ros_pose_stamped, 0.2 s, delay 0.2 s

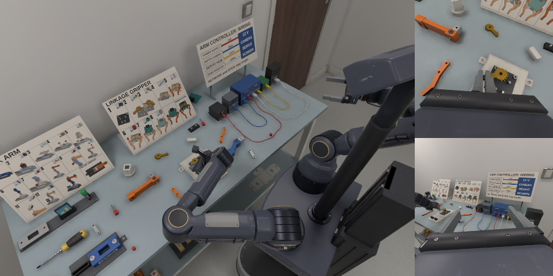R 172 -421 298, 97 24 -7, 24 -97 7, 110. L 517 130 61, 68 12 -72, 18 -98 1, 4. Base. Camera 37 556 1007, 43 -49 -76, -80 -60 -6
right_pose: {position: {x: 0.1721, y: -0.4212, z: 0.2976}, orientation: {x: -0.723, y: -0.112, z: -0.679, w: 0.060}}
right_gripper: {position: 0.1100}
left_pose: {position: {x: 0.5171, y: 0.1300, z: 0.0614}, orientation: {x: -0.924, y: -0.084, z: -0.371, w: 0.030}}
left_gripper: {position: 0.0043}
base: {forward: 0.0000, left: 0.0000, turn_left: 0.000}

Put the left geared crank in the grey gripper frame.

right_pose: {position: {x: 0.1722, y: -0.4213, z: 0.2976}, orientation: {x: -0.723, y: -0.112, z: -0.680, w: 0.059}}
left_pose: {position: {x: 0.5124, y: 0.1337, z: 0.0525}, orientation: {x: -0.922, y: -0.087, z: -0.375, w: 0.035}}
left_gripper: {position: 0.0000}
